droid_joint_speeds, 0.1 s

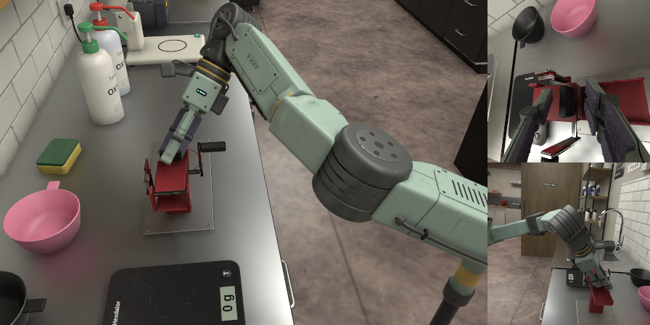R joints 57 109 92 62 114 111 -55, 402 -647 1031, 67 -7 -74, -62 -61 -50, 42. Torso joints 619. Camera 771 -166 1489, -59 -50 -63, -64 77 -1

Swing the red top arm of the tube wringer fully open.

[-0.02, 0.00, -0.01, 0.03, -0.01, 0.00, -0.01, 0.65, 0.000]
